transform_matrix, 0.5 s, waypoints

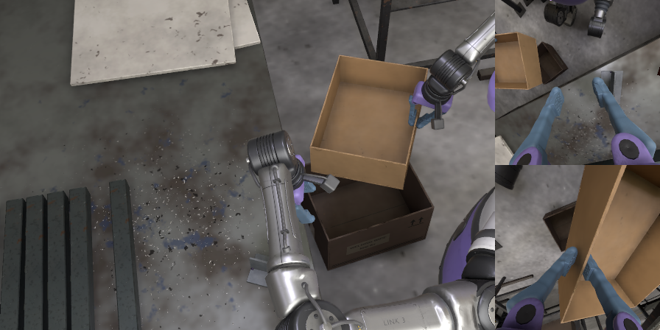R 405 -208 716, 23 8 -97, 91 34 24, 3. L 422 240 930, -16 -23 -96, -54 83 -11, 50. Camera 18 786 2093, 40 -39 -83, -79 -61 -9
right matrix: -0.346 0.909 0.230 0.405 0.938 0.338 0.076 -0.208 -0.009 0.242 -0.970 0.716; gripper: 0.003
left matrix: -0.825 -0.541 -0.165 0.422 -0.500 0.834 -0.233 0.240 0.263 -0.110 -0.958 0.930; gripper: 0.050

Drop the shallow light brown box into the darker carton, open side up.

right matrix: 0.134 0.957 0.256 0.425 0.991 -0.125 -0.051 -0.208 -0.017 0.261 -0.965 0.547; gripper: 0.000
left matrix: -0.921 -0.336 -0.197 0.443 -0.328 0.942 -0.072 0.341 0.210 -0.001 -0.978 0.847
